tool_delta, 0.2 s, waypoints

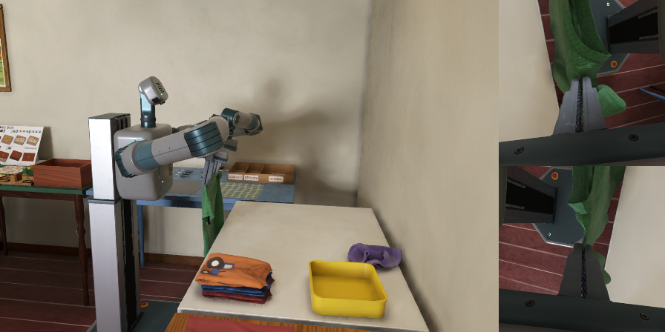R -171 450 1632, -22 96 17, 96 24 -12, 3. L -146 450 1831, -25 97 -7, -96 -24 12, 4. Base. Camera 1472, 0 22 98, 100 -2 0

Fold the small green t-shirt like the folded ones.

R500500500499500500498 L500500501500500500499 B500500500
